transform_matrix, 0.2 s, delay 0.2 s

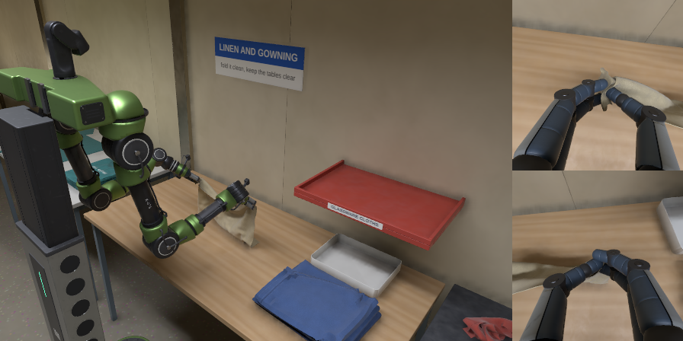R 646 -206 231, 72 1 -69, 1 -100 0, 0, tips 0 -1 140, 12 2 143, -12 6 145. L 652 179 225, 73 1 -69, 2 -100 1, 0, tips 0 20 143, 12 5 144, -12 5 144. Base. Camera -461 -1209 1107, 68 60 -43, 66 -75 1
right matrix: 0.690 0.012 0.724 0.646 0.006 -1.000 0.011 -0.206 0.724 -0.003 -0.690 0.231; gripper: 0.000; thumb: 0.000 -0.001 0.140; index: 0.012 0.002 0.143; middle: -0.012 0.006 0.145
left matrix: 0.687 0.017 0.727 0.652 0.017 -1.000 0.008 0.179 0.727 0.007 -0.687 0.225; gripper: 0.000; thumb: 0.000 0.020 0.143; index: 0.012 0.005 0.144; middle: -0.012 0.005 0.144
base: 0.000 0.000 0.000

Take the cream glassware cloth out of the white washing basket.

right matrix: 0.739 0.012 0.673 0.608 0.012 -1.000 0.005 -0.207 0.673 0.004 -0.739 0.197; thumb: 0.000 0.014 0.131; index: 0.012 -0.011 0.136; middle: -0.012 -0.011 0.136
left matrix: 0.732 0.018 0.681 0.614 0.015 -1.000 0.010 0.180 0.681 0.004 -0.732 0.194; thumb: 0.000 0.014 0.142; index: 0.012 0.010 0.142; middle: -0.012 0.009 0.142
